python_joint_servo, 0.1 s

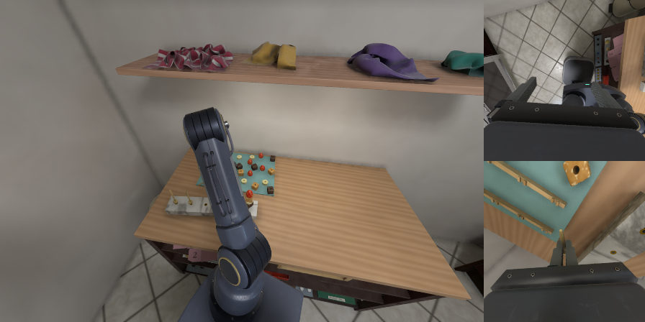R joints 16 33 -44 103 61 33 29, 410 -516 901, 42 -1 -91, -70 64 -32, 5. L joints -12 3 6 77 -20 105 13, 371 246 1284, 0 0 -100, 0 -100 0, 110. Torso joints 557. Base. Head -64 43. Camera 8 -75 1575, 32 -65 -69, -90 -44 0
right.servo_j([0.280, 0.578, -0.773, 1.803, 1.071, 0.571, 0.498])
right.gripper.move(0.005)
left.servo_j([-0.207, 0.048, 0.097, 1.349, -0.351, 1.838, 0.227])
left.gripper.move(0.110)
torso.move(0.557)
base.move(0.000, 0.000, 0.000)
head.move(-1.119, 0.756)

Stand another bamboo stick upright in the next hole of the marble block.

right.servo_j([0.150, 0.549, -0.832, 1.866, 0.967, 0.466, 0.492])
right.gripper.move(0.000)
